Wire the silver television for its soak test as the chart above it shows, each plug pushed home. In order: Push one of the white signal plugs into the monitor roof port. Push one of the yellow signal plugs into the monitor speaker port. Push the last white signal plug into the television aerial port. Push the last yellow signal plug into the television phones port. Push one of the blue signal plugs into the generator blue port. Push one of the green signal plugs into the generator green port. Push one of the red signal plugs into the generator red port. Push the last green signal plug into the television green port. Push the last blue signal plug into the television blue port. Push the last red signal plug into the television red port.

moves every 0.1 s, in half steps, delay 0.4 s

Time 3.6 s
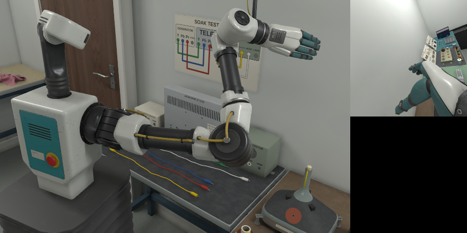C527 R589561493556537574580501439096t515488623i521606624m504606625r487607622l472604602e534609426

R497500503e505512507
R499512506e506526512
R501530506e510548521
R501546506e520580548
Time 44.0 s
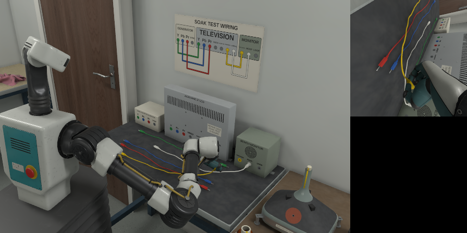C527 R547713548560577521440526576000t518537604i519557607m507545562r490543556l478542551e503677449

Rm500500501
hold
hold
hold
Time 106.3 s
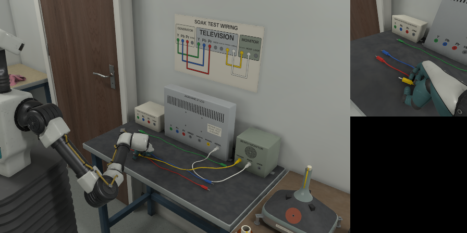C527 R453731600464591522546497589010t517529606i518565608m507543574r490540566l479539559e432698491

R508466502
R513460499
R516462493
R510476494
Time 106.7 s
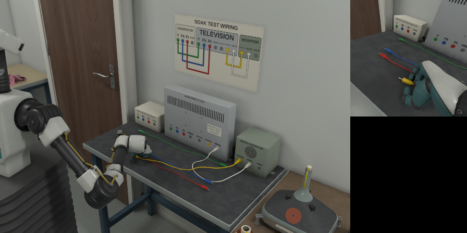C527 R451730595464591522546497589010t517529606i517565608m507543574r490540566l479539559e436691485

R502490498
hold
hold
hold
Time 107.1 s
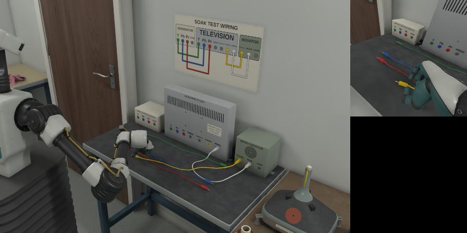C527 R454724595464591522546497589010t517529606i518565608m507543574r490540566l479539559e443682483

hold
R498498502
R497500503
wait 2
R498496500
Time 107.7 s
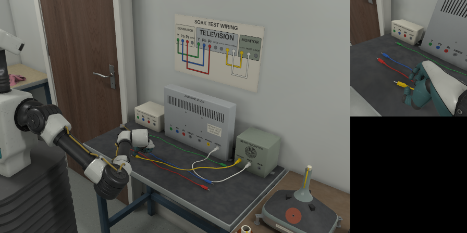C527 R454723595464591522546497589010t517529606i518565608m507543574r490540566l479539559e444680483

R496494501
R486484507502496500500
R474472515502492498500
R457456525500486498500
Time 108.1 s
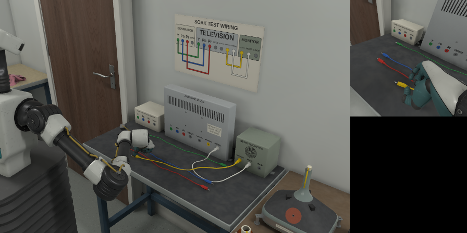C527 R454723595464591522546497589010t517529606i517565608m507543574r490540566l479539559e444681483

R446444533500482500500
R450448530500484500500
R465462521500488500500
R481478510
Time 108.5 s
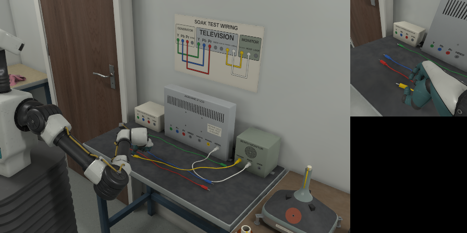C527 R451720597464591521542496591010t517529606i518565608m507543574r490540566l479539559e443683486

hold
hold
hold
B503500495
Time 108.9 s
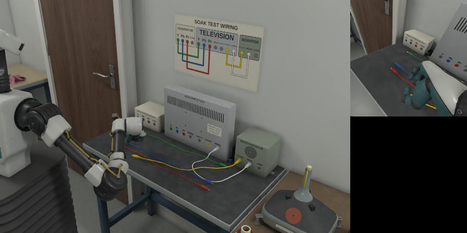C527 R443711602462591518533496594010t517529606i518565608m507543574r490540566l479539559e441690493

B510499481
B518498464
B523498456
B520498461
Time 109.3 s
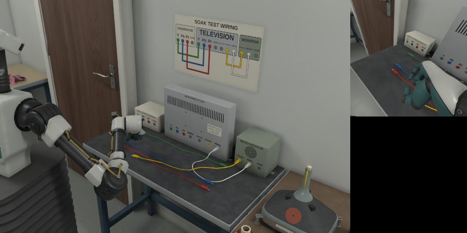C527 R442710602461591517533496594010t517529606i518565608m507543574r490540566l479539559e441690494

R497498503 B512499477
hold
hold
hold
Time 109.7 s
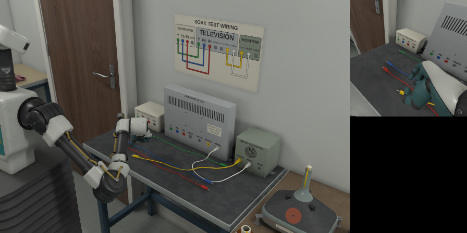C527 R454710597463591521543496590010t517529606i518565608m507543574r490540566l479539559e441690489

hold
hold
hold
hold
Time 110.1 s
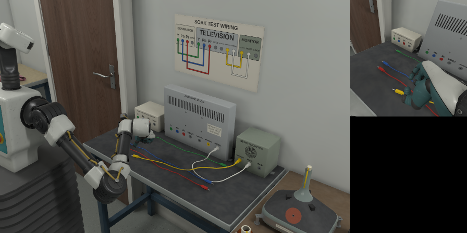C527 R455710595464591522544496590010t517529606i518565608m507543574r490540566l479539559e441690488

hold
R496508499
R496522501
R498540502
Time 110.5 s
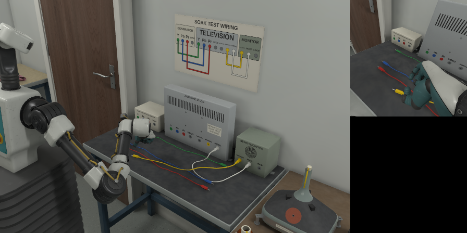C527 R455710596464591522544496590010t517529606i518565608m507543574r490540566l479539559e441690489

R498550502
R498544502
R496532501
R496514499
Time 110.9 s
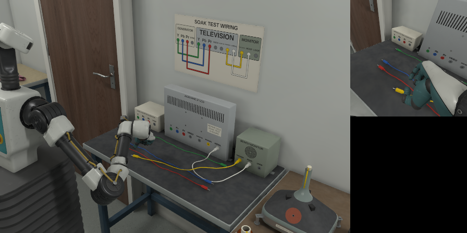C527 R455714596464591522544496590010t517529606i518565608m507543574r490540566l479539559e439692489

R498504500498500500500
hold
hold
R493506503
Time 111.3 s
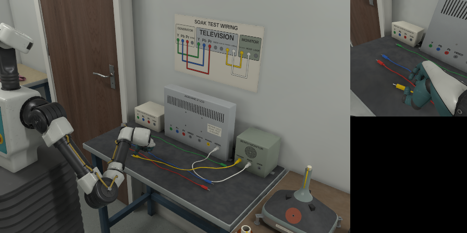C527 R455723596464590522544496590010t517529606i518565608m507543574r490540566l479539559e432700491

R487518505500498500500
R482528508
R484532509
R488530506
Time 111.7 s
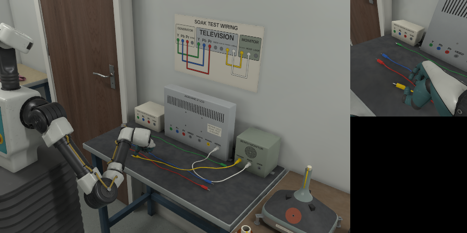C527 R455723596464591521544497590010t517529606i518565608m507543574r490540566l479539559e431701492

R494522501
R498516500
R498512500
hold
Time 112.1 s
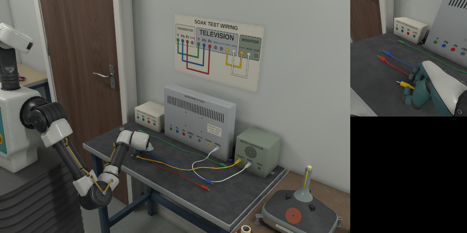C527 R452730598463591521543497590010t517529606i518565608m507543574r490540566l479539559e424706496

R498504502t500500501
hold
Rt500500502
Rt500504502i501495500
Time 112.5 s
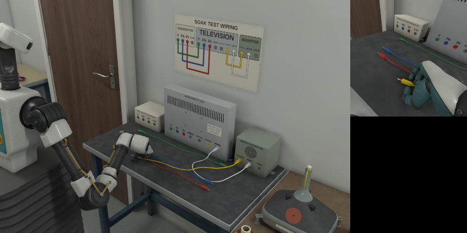C527 R452732597463591521543497590010t518529605i518565608m507543574r490540566l479539559e422707496

Rt500504501
Ri501495500
Rt499504500i500495500
Ri500495500
Ri500495500
Rt500499501i501495500
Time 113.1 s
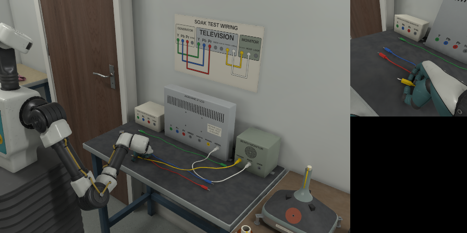C527 R452732597463591521543497590006t518531606i518560608m507543574r490540566l479539559e423707496

Rt501509497i502492495m500500499r500500499l500500499
Rt502518491i504484488m500500497r500500497l500500497
Rt503526484i505480482
Rt502524485i504480484m500500497r500500497l501501497
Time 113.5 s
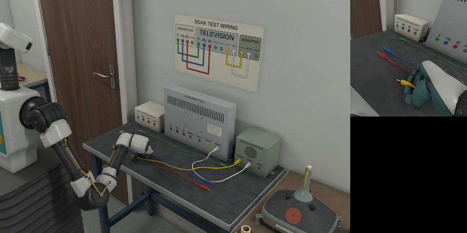C527 R452732597463591521543497590003t518532606i518556609m507543574r490540566l479539559e423707496

Rt502525484i505478483m500500497r500500497l501501498
R498502502m500500497l501501498
R498496502m500500497r500500497l500500498
R497486503
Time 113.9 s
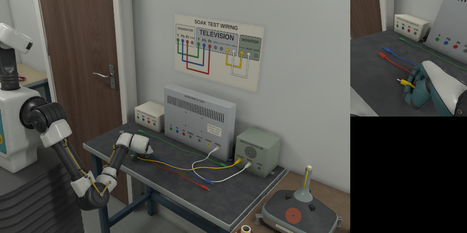C527 R452732597464591521543497590000t519534606i519555607m507543571r490540563l479540556e423707496

R497472503m500500497r500501497l500500498
R498460502t502521486i505480485m500500497r500501497l500501498
R498456500t501516490i504484489m500500497l500501498
R498460500t500512493i503488492m500500497r500501497l500501498
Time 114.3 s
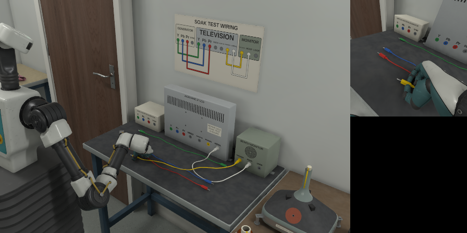C527 R452731598463591521543497590000t519535606i519555608m507543568r490540560l479540554e423707496

R498472500t500511494i502488493m500501498r500501498
Rt500511493l500501499
R498496502m500502499r500502500
hold
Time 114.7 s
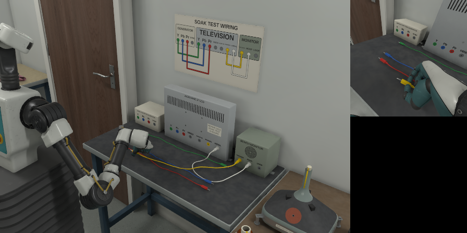C527 R452724598463591521543497590000t519535607i519555608m507543564r490541557l478541551e428704495

hold
hold
hold
R506494499500506500500
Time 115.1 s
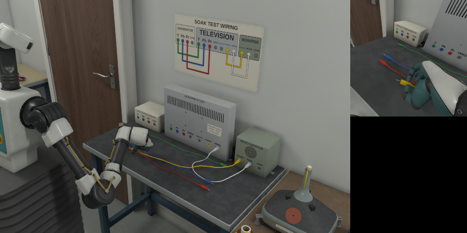C527 R452722598463591521543497590001t518534607i522555609m507545562r490543556l478542550e429703495

R519492498502514498500
R533488497502524498500
R544486495500532498500
R550484495501538496500
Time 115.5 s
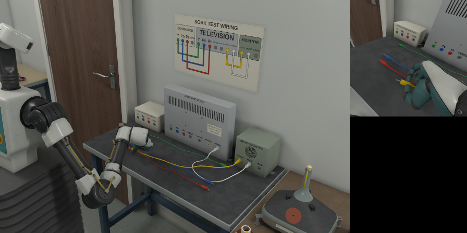C527 R452722598463591521544497590001t518534607i522555609m507545562r490543556l478542550e429703495

R553484493501540496500t502512493
R553482493501540496500t503513492i500487491
R554482496501540496500i500488492
R552482495500538498500i500487491
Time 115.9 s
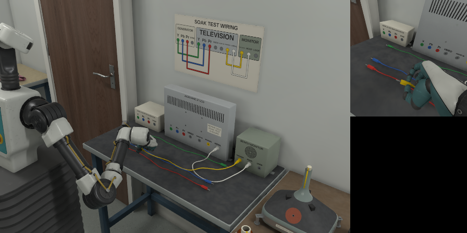C527 R462720597470591530563495578001t518534607i522555609m507545562r490543556l478542550e430701492

R552482495500538498500t502515491i503485490
R554482496501540496500i503486491
R554484496501540496500t501513493i502488492
R552484495501540496500t501515491i503485490
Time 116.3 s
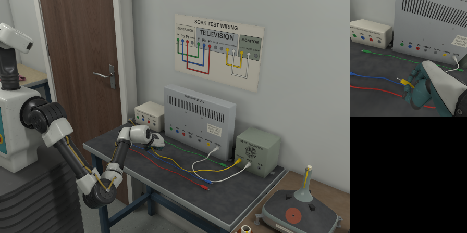C527 R474717596481591537582493557001t519534606i519555608m507545562r490543556l478542550e430702495

R552486495501538496500t502518489i504483488
R552492495501538496500t501515491i503485490
R555496494501538496500i503486491
R555500494501540496500t501513493i503488492
